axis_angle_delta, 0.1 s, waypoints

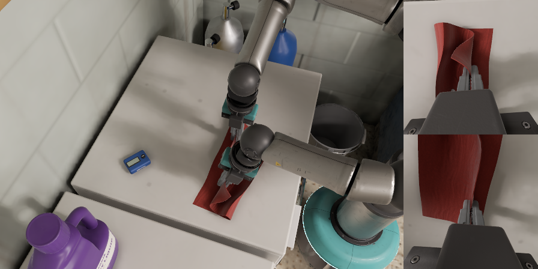R 405 -277 880, 0 0 -100, 70 -71 0, 3. L 500 -171 881, 19 -17 -97, 68 -69 26, 2. Camera 710 142 1684, -23 -49 -84, -90 44 -1

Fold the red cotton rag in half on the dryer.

right position: 0.1 -0.2 0.0; rotation: 0.64 0.77 0.10 0.1; gripper: 3.0
left position: 0.2 0.0 -0.1; rotation: 0.54 0.84 0.12 0.8; gripper: 3.0
